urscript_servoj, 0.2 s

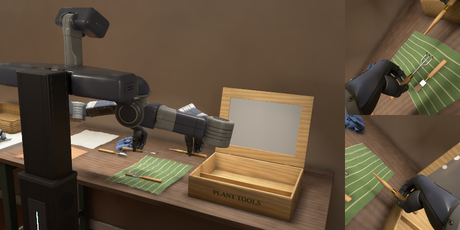R joints 74 81 -98 113 55 -56 39, 472 -265 973, 0 -1 -100, 99 14 0, 12, tips 15 32 124, 21 61 125, 4 58 125, -13 56 122, -27 56 109. L joints 12 65 -81 101 40 -101 67, 423 -7 956, -18 16 -97, -97 14 21, 12, tips 16 -33 125, 21 -61 126, 4 -58 125, -12 -54 122, -28 -56 109. Torso joints 621. Base. Camera -922 -873 1538, 86 44 -25, 46 -89 2
servoj([1.2971, 1.4061, -1.7086, 1.9762, 0.9641, -0.9797, 0.6891]) # right
rq_move(223) # right
set_thumb([0.015, 0.032, 0.124]) # right
set_index([0.021, 0.061, 0.125]) # right
set_middle([0.004, 0.058, 0.125]) # right
set_ring([-0.013, 0.056, 0.122]) # right
set_little([-0.027, 0.056, 0.109]) # right
servoj([0.2055, 1.1321, -1.4163, 1.7565, 0.6948, -1.7576, 1.1743]) # left
rq_move(224) # left
set_thumb([0.016, -0.033, 0.125]) # left
set_index([0.021, -0.061, 0.126]) # left
set_middle([0.004, -0.058, 0.125]) # left
set_ring([-0.012, -0.054, 0.122]) # left
set_little([-0.028, -0.056, 0.109]) # left
set_torso([0.621])
set_base([0.000, 0.000, 0.0000])

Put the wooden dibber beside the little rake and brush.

rq_move(255) # right
set_thumb([0.016, 0.049, 0.119]) # right
set_index([0.021, 0.052, 0.122]) # right
set_middle([0.004, 0.051, 0.122]) # right
set_ring([-0.012, 0.055, 0.121]) # right
servoj([0.1826, 1.0933, -1.4476, 1.7156, 0.6505, -1.7197, 1.1912]) # left
rq_move(254) # left
set_thumb([0.016, -0.051, 0.119]) # left
set_index([0.020, -0.052, 0.123]) # left
set_middle([0.004, -0.051, 0.121]) # left
set_ring([-0.012, -0.053, 0.121]) # left
